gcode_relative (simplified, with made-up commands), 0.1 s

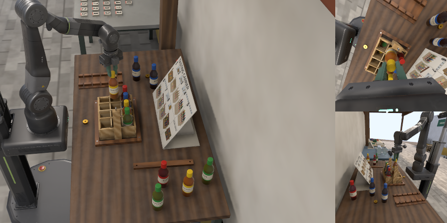R 423 136 272, 0 0 -100, 84 55 0, 25. Base. Camera 438 -1366 1500, 13 69 -71, 99 -14 4

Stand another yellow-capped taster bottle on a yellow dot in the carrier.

G91 G1 X0.1 Y-0.2 Z-1.0 A0.0 B0.0 C0.0 S0.2
